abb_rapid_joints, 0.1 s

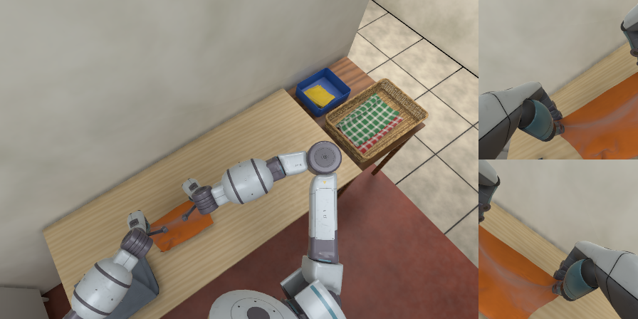R joints 147 41 -109 121 69 -75 84, 686 -69 242, -1 -4 -100, 100 1 -1, 0, tips 21 50 154, 31 63 155, 6 58 153. L joints 137 56 -97 123 66 -78 70, 691 179 246, 0 4 -100, -100 1 0, 0, tips 22 -51 153, 29 -65 155, 5 -55 151. Torso joints 380. Base. Camera 203 -25 1500, 38 -22 -90, -57 -82 -4
T_ROB_R: MoveAbsJ [146.9,40.6,-108.6,121.4,68.7,-74.6,83.9], vmax, fine, tool0;
T_ROB_R: g_MoveTo 0.0;
T_ROB_R: Set_thumb [21.2,50.1,153.5];
T_ROB_R: Set_index [31.0,63.1,155.1];
T_ROB_R: Set_middle [6.3,57.8,152.8];
T_ROB_L: MoveAbsJ [137.5,55.5,-97.5,123.3,65.7,-77.8,70.0], vmax, fine, tool0;
T_ROB_L: g_MoveTo 0.0;
T_ROB_L: Set_thumb [22.2,-51.1,153.2];
T_ROB_L: Set_index [29.5,-64.5,155.5];
T_ROB_L: Set_middle [5.0,-54.7,151.4];
Set_torso [380.3];
Set_base [0.0,0.0,0.0];

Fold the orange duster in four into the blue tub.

T_ROB_R: MoveAbsJ [145.4,39.7,-109.5,118.8,67.0,-72.9,83.2], vmax, fine, tool0;
T_ROB_R: g_MoveTo 0.5;
T_ROB_R: Set_thumb [25.8,87.8,135.3];
T_ROB_R: Set_index [27.8,36.0,141.6];
T_ROB_R: Set_middle [7.5,48.9,147.3];
T_ROB_L: MoveAbsJ [136.0,54.4,-98.2,120.5,64.1,-76.0,69.2], vmax, fine, tool0;
T_ROB_L: Set_thumb [26.4,-86.7,135.3];
T_ROB_L: Set_index [28.4,-36.5,142.2];
T_ROB_L: Set_middle [6.6,-48.1,147.5];
Set_base [0.0,0.1,0.0];
